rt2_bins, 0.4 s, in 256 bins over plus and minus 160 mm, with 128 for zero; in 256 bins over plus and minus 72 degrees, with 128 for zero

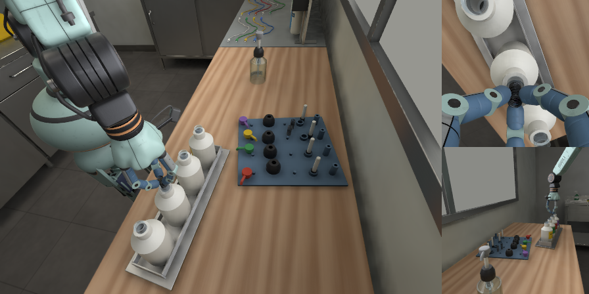R 417 -289 187, 3 3 -100, 52 -85 -1, 10, tips 0 -14 146, 11 7 146, -10 6 146. Base. Camera 642 -504 556, -23 64 -73, 97 23 -10

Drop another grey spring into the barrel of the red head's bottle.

0 128 128 120 128 128 128 255 128 127 128 129 129 129 127 129 129 128 128 128
